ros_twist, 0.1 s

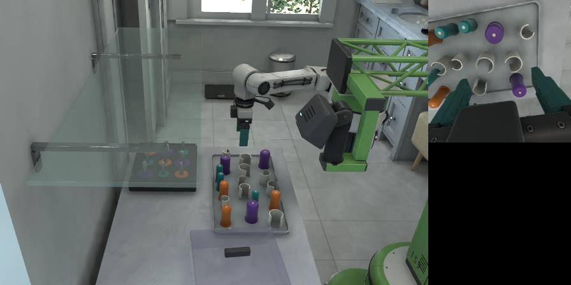R 601 -292 165, 0 0 -100, 3 -100 0, 94. Base. Camera 744 994 929, -3 -85 -53, -100 2 3

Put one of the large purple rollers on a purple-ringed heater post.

twist: {linear: {x: 0.155, y: 0.006, z: -0.106}, angular: {x: 0.00, y: 0.05, z: 0.36}}
gripper: {position: 0.054}
cmd_vel: {linear: {x: 0.000, y: 0.000}, angular: {z: 0.00}}
